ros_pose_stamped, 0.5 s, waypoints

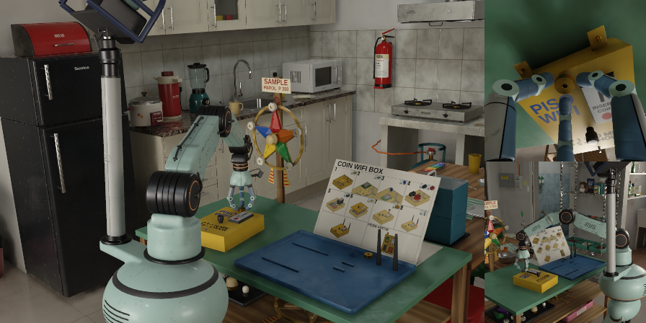R 567 332 88, -1 1 -100, -71 -70 0, 34, tips 0 -25 146, 22 12 146, -22 13 146. Base. Camera -834 -1096 804, 68 69 -26, 70 -71 -5
pose: {position: {x: 0.5667, y: 0.3320, z: 0.0878}, orientation: {x: -0.923, y: 0.386, z: 0.007, w: 0.003}}
gripper: {position: 0.0344}
thumb: {thumb_x: 0.0000, thumb_y: -0.0254, thumb_z: 0.1465}
index: {index_x: 0.0216, index_y: 0.0123, index_z: 0.1463}
middle: {middle_x: -0.0220, middle_y: 0.0126, middle_z: 0.1462}
base: {forward: 0.0000, left: 0.0000, turn_left: 0.000}

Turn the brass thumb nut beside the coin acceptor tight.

pose: {position: {x: 0.5664, y: 0.3324, z: 0.0862}, orientation: {x: -0.997, y: -0.071, z: 0.003, w: 0.005}}
gripper: {position: 0.0347}
thumb: {thumb_x: 0.0000, thumb_y: -0.0251, thumb_z: 0.1470}
index: {index_x: 0.0216, index_y: 0.0124, index_z: 0.1462}
middle: {middle_x: -0.0221, middle_y: 0.0127, middle_z: 0.1468}
base: {forward: 0.0000, left: -0.0008, turn_left: 0.000}
